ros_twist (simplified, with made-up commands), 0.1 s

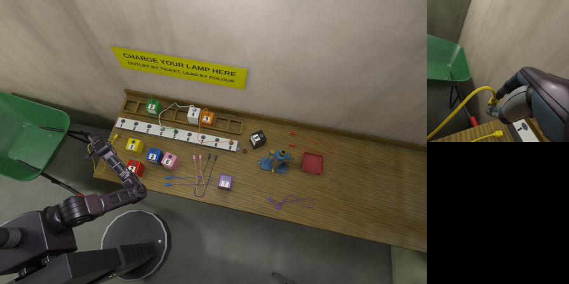R 479 -223 187, 24 28 -93, 96 8 28, 2, tips 14 29 104, 13 50 105, 5 38 52, -8 36 47, -18 35 43. Base. Camera -254 -595 1387, 34 -16 -93, -46 -89 -1

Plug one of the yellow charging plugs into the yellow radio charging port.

twist: {linear: {x: -0.051, y: -0.220, z: -0.056}, angular: {x: 0.39, y: 0.33, z: -0.10}}
gripper: {position: 0.000}
thumb: {thumb_x: 0.000, thumb_y: 0.000, thumb_z: 0.000}
index: {index_x: 0.000, index_y: 0.000, index_z: 0.000}
middle: {middle_x: 0.000, middle_y: 0.000, middle_z: 0.000}
ring: {ring_x: 0.000, ring_y: 0.000, ring_z: 0.000}
little: {little_x: 0.000, little_y: 0.000, little_z: 0.000}
cmd_vel: {linear: {x: 0.000, y: 0.000}, angular: {z: 0.00}}
